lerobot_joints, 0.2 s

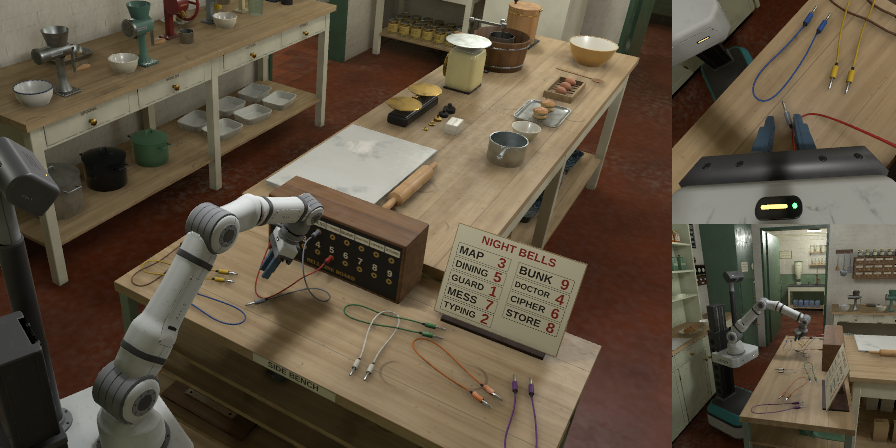R joints -17 39 75 19 91 -143, 564 230 120, -47 20 -86, 40 92 -1, 27. Torso joints 390. Base. Camera -282 -1109 1297, 53 65 -54, 80 -60 6
{"j1.pos": -16.9, "j2.pos": 39.1, "j3.pos": 74.5, "j4.pos": 19.2, "j5.pos": 90.6, "j6.pos": -143.2, "grip.pos": 24, "t1.pos": 390.0, "forward.pos": 0.0, "left.pos": 0.0, "turn_left.pos": 0.0}

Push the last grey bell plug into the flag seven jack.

{"j1.pos": -18.7, "j2.pos": 43.5, "j3.pos": 72.3, "j4.pos": 15.2, "j5.pos": 90.7, "j6.pos": -152.2, "grip.pos": 24, "t1.pos": 390.0, "forward.pos": 0.0, "left.pos": 0.0, "turn_left.pos": 0.0}
